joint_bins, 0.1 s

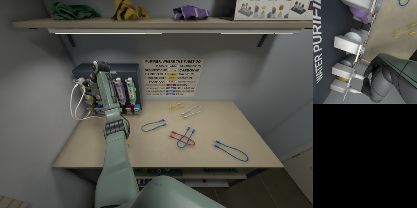R joints 41 60 70 34 -101 147, 769 -407 343, 97 16 -20, -21 3 -98, 0, tips 19 48 128, 25 66 131, 8 54 76, -13 51 67. Torso joints 572. Base. Head -63 43. Camera 64 -67 759, 33 -66 -68, -89 -45 0

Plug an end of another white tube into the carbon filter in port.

127 125 136 128 125 131 0 128 128 128 128 128 128 128 128 128 128 128 128 128 128 128 128 128 128
